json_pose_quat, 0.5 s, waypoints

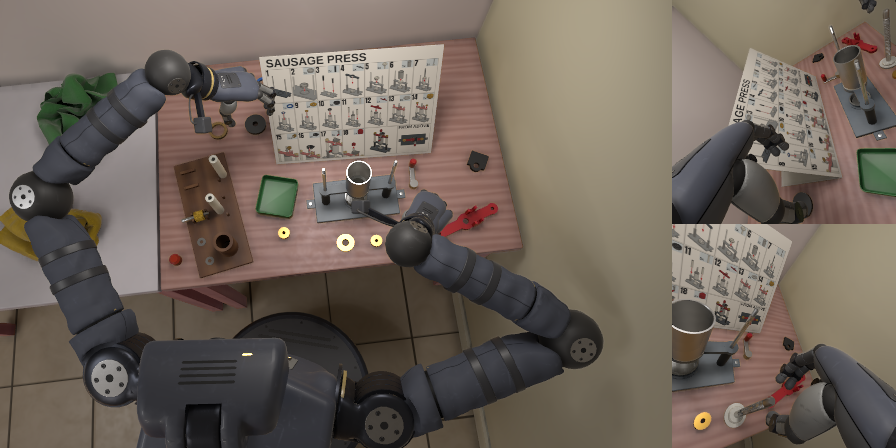R 434 -251 948, 0 0 -100, 91 -41 0, 36, tips 15 22 125, 24 72 125, 6 72 125, -10 40 66, -22 39 60. L 600 120 982, 0 0 -100, -54 84 0, 67, tips 15 -6 124, 24 -88 125, 7 -88 125, -10 -41 66, -21 -39 59. Base. Camera 150 -136 1869, 26 4 -96, 15 -99 0
{"right": {"position": [0.434, -0.251, 0.948], "rotation": [0.002, 0.840, 0.542, -0.001], "gripper": 0.036, "thumb": [0.015, 0.022, 0.125], "index": [0.024, 0.072, 0.125], "middle": [0.006, 0.072, 0.125], "ring": [-0.010, 0.040, 0.066], "little": [-0.022, 0.039, 0.060]}, "left": {"position": [0.600, 0.120, 0.982], "rotation": [0.001, 0.282, -0.960, -0.002], "gripper": 0.067, "thumb": [0.015, -0.006, 0.124], "index": [0.024, -0.088, 0.125], "middle": [0.007, -0.088, 0.125], "ring": [-0.010, -0.041, 0.066], "little": [-0.021, -0.039, 0.059]}, "base": [0.000, 0.000, 0.000]}

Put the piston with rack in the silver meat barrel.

{"right": {"position": [0.434, -0.250, 0.927], "gripper": 0.020, "thumb": [0.015, 0.031, 0.125], "index": [0.024, 0.064, 0.125], "middle": [0.006, 0.064, 0.125], "little": [-0.021, 0.039, 0.060]}, "left": {"thumb": [0.015, -0.006, 0.125], "index": [0.024, -0.089, 0.125], "little": [-0.021, -0.040, 0.059]}}
